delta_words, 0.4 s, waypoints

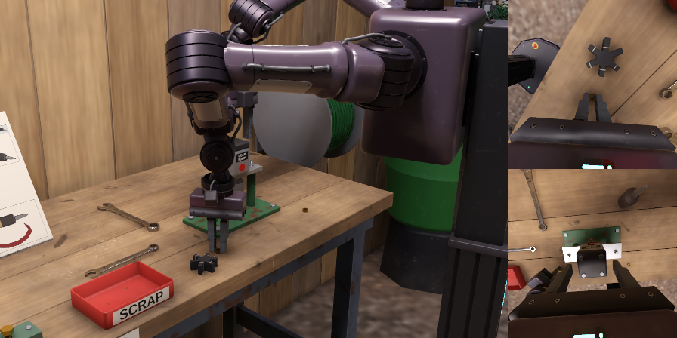R -40 375 1285, 0 100 0, 67 0 74, 76. L -67 563 1103, 0 100 0, -98 0 19, 12. Base. Camera 578, 0 33 94, 100 -1 0

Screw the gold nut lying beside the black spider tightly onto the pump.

R right 40 up 30 away 10 ccw 19 L up 20 tipaway 0 close 12 B500500500
